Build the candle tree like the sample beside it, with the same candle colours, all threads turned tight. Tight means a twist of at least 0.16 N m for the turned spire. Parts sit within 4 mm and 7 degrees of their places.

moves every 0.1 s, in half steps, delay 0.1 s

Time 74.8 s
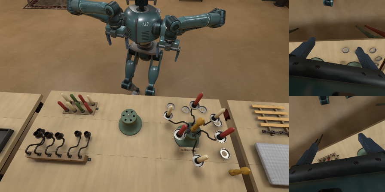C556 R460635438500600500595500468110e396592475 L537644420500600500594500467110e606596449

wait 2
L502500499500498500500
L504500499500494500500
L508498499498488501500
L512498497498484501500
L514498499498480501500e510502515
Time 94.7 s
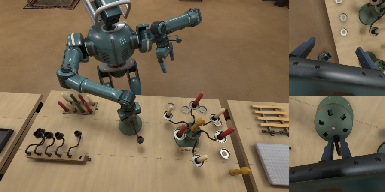C556 R483677327500600499589500545022e413618355 L538638396537591479451500413110e574598456

R500470500e504478505
R497446499500504500500
R484444491502522499500
R467458483502542499512
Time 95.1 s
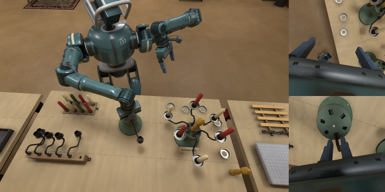C556 R482671327500600499590500544022e413615356 L538638396537591479451500413110e574598456

R451476474503560501500
R443490471501572502500
R441496470500578500500
R441502470502578499500
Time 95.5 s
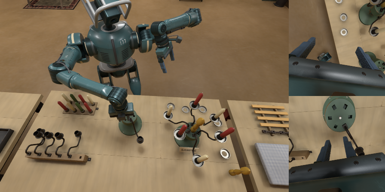C556 R473665322500600500600500504034e406611356 L538638396537591479451500413110e574598456

R441506470502578499500
R441508470500576500500e459494499
R441508470500576500500e461492500
R441508470502578499500e462494502
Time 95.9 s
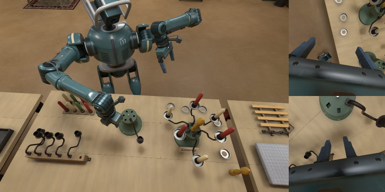C556 R460666316500600500586500449034e396610355 L538638396537591479451500413110e574598456

R441510470502576499500
R440512468500576500500
R441512470500578500500
R441514470500578500500
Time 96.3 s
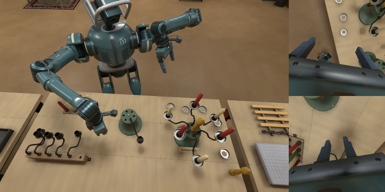C556 R447668309501600500544500410034e388610355 L538638396537591479451500413110e574598456

R442514469502578499500
R442514467500578500500
R440516468500578500500
R441516470499576498500
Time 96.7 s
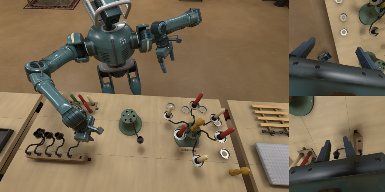C556 R435671302502600500487500401034e381611356 L538638396537591479451500413110e574598456

R441516470499576498500e476500505
R440518468500578500500
R440516468500578500500
R440518468498578501500
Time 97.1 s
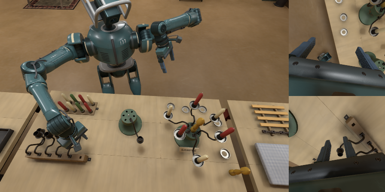C556 R422675296502600499435500424034e376612357 L538637396537591479451500413110e574598456

R441520470498576501500
R441520472500574500500
R447518474500568500500
R454516475498558501500
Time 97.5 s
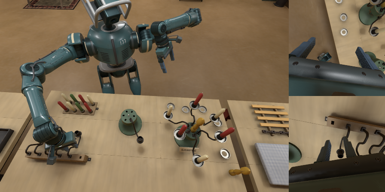C556 R409679289501600497404500471034e374615357 L538638396537591479451500413110e574598456

R467514483498542501500
R481510490498526501500
R491506495500512500500
hold
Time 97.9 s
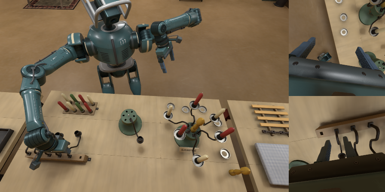C556 R401682285500600496400500504034e373617356 L538638396537591479451500413110e574598456

hold
hold
hold
hold
R502520499
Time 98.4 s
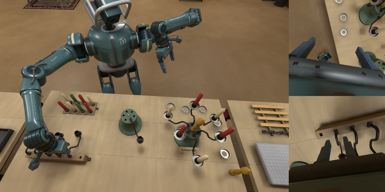C556 R401682285500600496400500505034e373617356 L538638396537591479451500413110e574598456

R501542497
R501552497
R501546497500500500466
R500532500
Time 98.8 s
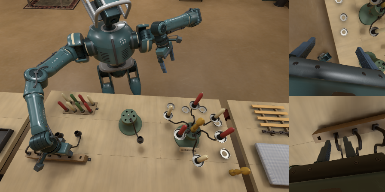C556 R401691285500600497400500505034e374621355 L538638396537591479451500413110e574598456

R500518500
R500508500
hold
hold
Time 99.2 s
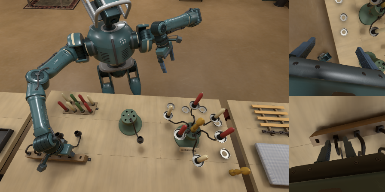C556 R401694284500600497400500505024e374623355 L538638396537591479451500413110e574598456

hold
hold
hold
R500484500
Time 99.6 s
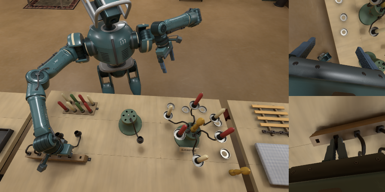C556 R401694284500600497400500505008e374623355 L538638396537591479451500413110e574598456

R501466502
R501446502
R504434505500502500500
R530434522500506500500
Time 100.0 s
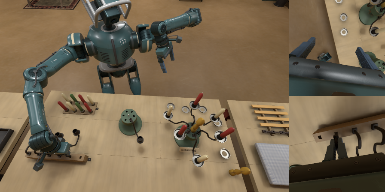C556 R401686285500600496400500505008e374620355 L538638396537591479451500413110e574598456

R560442543502510499500
R582452560503514501500
R594456568502518499500
R597462571502518499500e523456508
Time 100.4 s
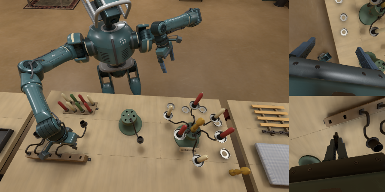C556 R415675294499600496401500514008e373612358 L538638396537591479451500413110e574598456

R599464570504518499500
R602468571504518500500
R602470573504518499500
R601472574502518499500
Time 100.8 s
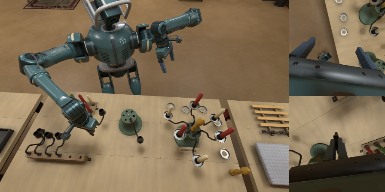C556 R436667310499600498404500528008e379603359 L538638396537591479451500413110e574598456

R602474573502518499500
R602478573504518499500
R602482573504518499500e569474511
R602486571502518499500
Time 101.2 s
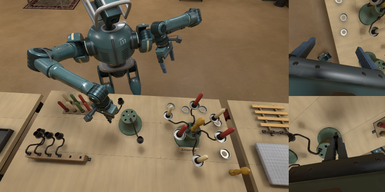C556 R458662326499600499409500540008e391597360 L538638396537591479451500413110e574598456

R602490571502518499500
R588502564504516499500
R573510553503514497500
R548520535501510497500
